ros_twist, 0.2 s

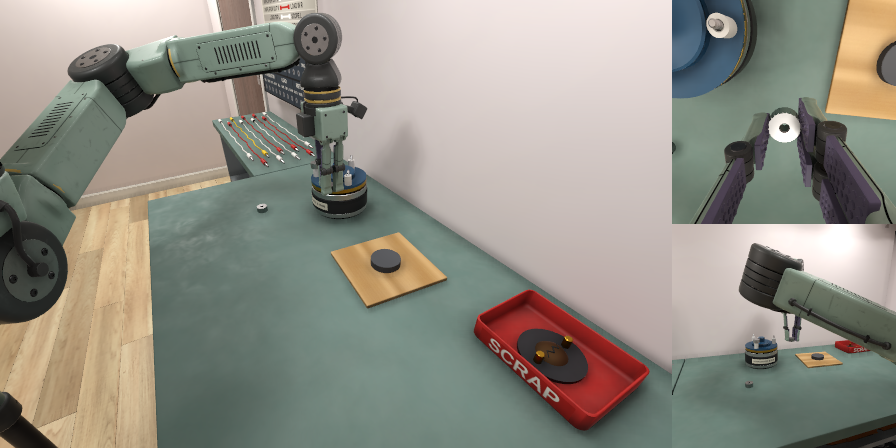R 712 -30 131, 0 0 -100, -27 -96 0, 23. Base. Camera 319 -465 403, 58 61 -54, 71 -70 -4

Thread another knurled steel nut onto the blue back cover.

twist: {linear: {x: 0.052, y: 0.017, z: 0.065}, angular: {x: -0.01, y: 0.01, z: 1.82}}
gripper: {position: 0.018}
cmd_vel: {linear: {x: 0.000, y: 0.000}, angular: {z: 0.00}}
